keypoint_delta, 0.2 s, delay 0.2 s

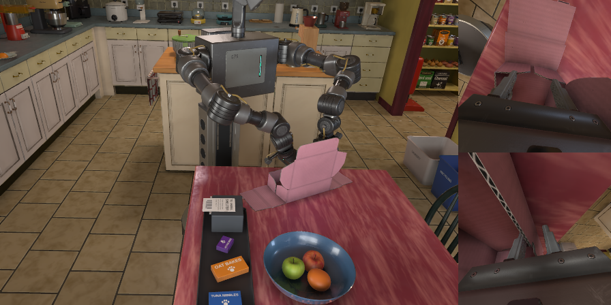R 308 805 1285, 38 91 18, -44 0 90, 32. L 417 758 1255, 1 100 -2, 42 -2 -91, 69. Base. Camera 832, 1 48 88, 100 -3 0

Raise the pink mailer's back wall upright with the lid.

R502478498502499495498499504 L503513497499502501495498509 B500500500
